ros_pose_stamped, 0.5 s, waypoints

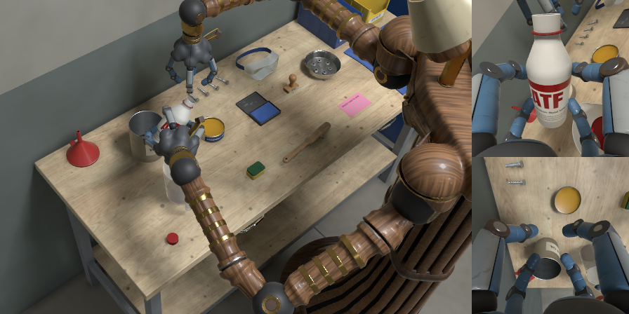R 712 -321 252, 0 0 -100, 0 100 0, 64, tips 0 -42 179, 42 0 179, 0 42 179, -42 0 179. L 753 -93 261, 26 -88 -39, -95 -31 8, 86, tips 0 55 178, 52 -7 177, 4 -51 178, -53 6 178. Camera 582 1082 1624, -2 -62 -78, -100 -6 7
right_pose: {position: {x: 0.7122, y: -0.3214, z: 0.2517}, orientation: {x: 0.000, y: -1.000, z: -0.001, w: 0.001}}
right_gripper: {position: 0.0640}
right_thumb: {thumb_x: 0.0000, thumb_y: -0.0420, thumb_z: 0.1788}
right_index: {index_x: 0.0415, index_y: 0.0000, index_z: 0.1791}
right_middle: {middle_x: 0.0000, middle_y: 0.0415, middle_z: 0.1791}
right_ring: {ring_x: -0.0415, ring_y: 0.0000, ring_z: 0.1791}
left_pose: {position: {x: 0.7525, y: -0.0930, z: 0.2606}, orientation: {x: 0.690, y: -0.470, z: 0.424, w: 0.350}}
left_gripper: {position: 0.0858}
left_thumb: {thumb_x: 0.0000, thumb_y: 0.0547, thumb_z: 0.1781}
left_index: {index_x: 0.0521, index_y: -0.0072, index_z: 0.1773}
left_middle: {middle_x: 0.0042, middle_y: -0.0507, middle_z: 0.1775}
left_ring: {ring_x: -0.0532, ring_y: 0.0058, ring_z: 0.1777}

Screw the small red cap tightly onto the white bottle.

right_pose: {position: {x: 0.7122, y: -0.3001, z: 0.2516}, orientation: {x: 0.035, y: -0.999, z: -0.001, w: 0.002}}
right_gripper: {position: 0.0644}
right_thumb: {thumb_x: 0.0000, thumb_y: -0.0421, thumb_z: 0.1788}
right_index: {index_x: 0.0419, index_y: 0.0000, index_z: 0.1792}
right_middle: {middle_x: 0.0000, middle_y: 0.0419, middle_z: 0.1792}
right_ring: {ring_x: -0.0419, ring_y: 0.0000, ring_z: 0.1792}
left_pose: {position: {x: 0.6416, y: -0.0755, z: 0.2705}, orientation: {x: 0.714, y: -0.357, z: 0.377, w: 0.470}}
left_gripper: {position: 0.0711}
left_thumb: {thumb_x: 0.0000, thumb_y: 0.0352, thumb_z: 0.1721}
left_index: {index_x: 0.0272, index_y: -0.0003, index_z: 0.1695}
left_middle: {middle_x: 0.0001, middle_y: -0.0262, middle_z: 0.1696}
left_ring: {ring_x: -0.0276, ring_y: 0.0001, ring_z: 0.1698}
